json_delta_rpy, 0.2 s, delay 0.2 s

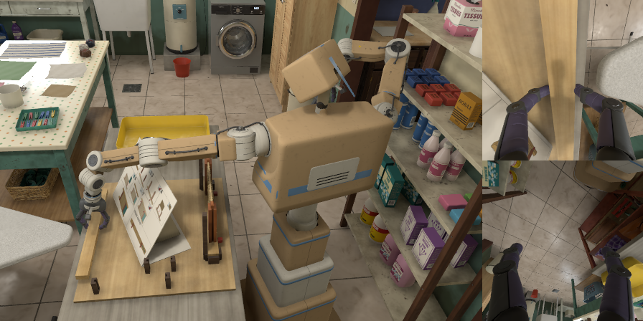R 423 -297 298, 19 6 -98, -26 97 0, 126, tips 0 -74 146, 0 74 147. L 209 798 59, 4 15 -99, 25 96 16, 33, tips 0 24 145, 0 -25 146. Base. Camera -923 695 1173, 73 -32 -61, -37 -93 4

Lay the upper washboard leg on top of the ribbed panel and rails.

{"left": {"grip": 0.15}}
